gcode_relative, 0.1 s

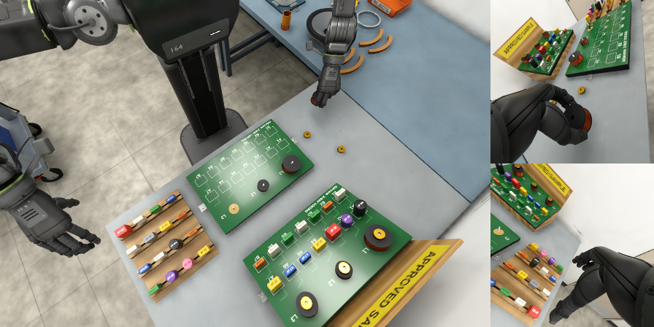R 453 -409 245, 0 0 -100, 99 14 0, 81, tips 13 -10 103, 18 89 104, 3 90 105, -11 90 102, -24 88 86. L 352 311 62, -1 1 -100, -83 55 1, 40, tips 13 -12 105, 21 -64 105, 5 -65 105, -8 -33 49, -18 -34 44. Base. Camera 658 -136 702, -32 15 -94, 48 88 -2

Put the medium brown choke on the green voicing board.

T2 G91 G1 X9.3 Y-21.1 Z0.6 A-0.1 B0.0 C1.5 S25.5
